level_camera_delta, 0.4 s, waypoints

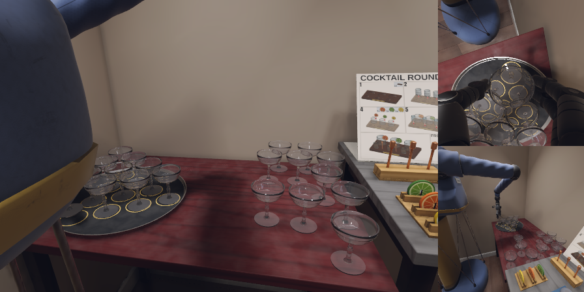R -446 307 637, 0 100 0, -84 0 54, 79, tips 0 -52 177, 15 49 178, -15 51 178. Camera 446, -1 34 94, 100 3 0

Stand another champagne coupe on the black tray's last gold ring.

R499515501500499500486t500510499i500492499m500492500
